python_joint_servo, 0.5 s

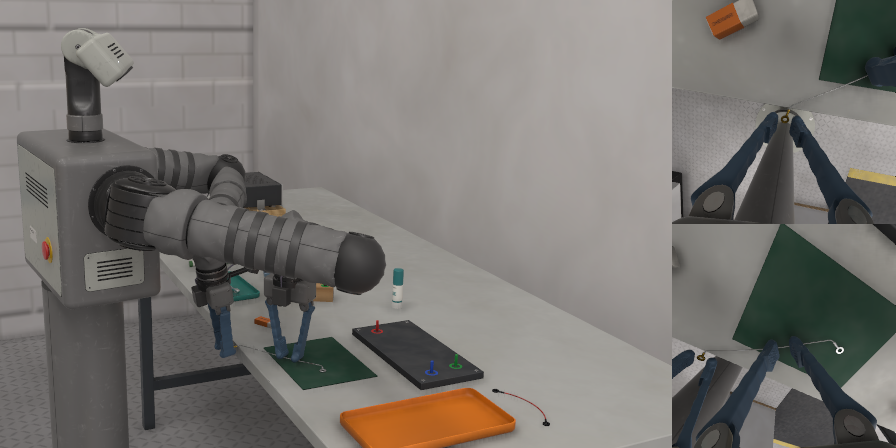R joints 79 47 -96 131 -137 101 21, 368 -163 868, 1 0 -100, 53 -85 1, 18. L joints 82 2 -107 125 -148 111 83, 280 -40 853, 19 8 -98, -12 -99 -10, 20. Camera -436 -1608 1585, 51 82 -26, 85 -53 3
right.servo_j([1.377, 0.823, -1.684, 2.280, -2.393, 1.768, 0.372])
right.gripper.move(0.018)
left.servo_j([1.435, 0.028, -1.861, 2.189, -2.590, 1.941, 1.450])
left.gripper.move(0.020)

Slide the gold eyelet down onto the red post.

right.servo_j([1.374, 0.822, -1.686, 2.279, -2.395, 1.766, 0.373])
left.servo_j([1.434, 0.029, -1.862, 2.187, -2.591, 1.938, 1.449])
left.gripper.move(0.000)
